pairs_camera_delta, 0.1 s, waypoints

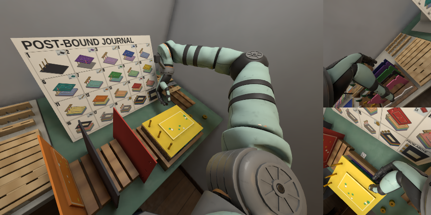R 21 -25 483, 33 89 -32, -54 45 71, 14, tips 13 27 105, 18 53 105, 4 53 105. L -415 115 11, -22 69 69, 66 62 -41, 81, tips 13 10 103, 18 -89 104, 3 -90 105. Base. Head -44 32. Camera 412, 22 -69 -69

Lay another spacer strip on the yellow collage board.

R: position x=+0 y=+1 z=-1 rotation rx=-0.3 ry=+0.3 rz=-0.1 grip=+1 thumb thumb_x=+0 thumb_y=-2 thumb_z=+0 index index_x=+0 index_y=+0 index_z=+0 middle middle_x=+0 middle_y=+1 middle_z=+0 | L: position x=+0 y=+0 z=+0 rotation rx=-0.1 ry=-0.1 rz=+0.1 | base forward=+0 left=+0 turn_left=+0.0
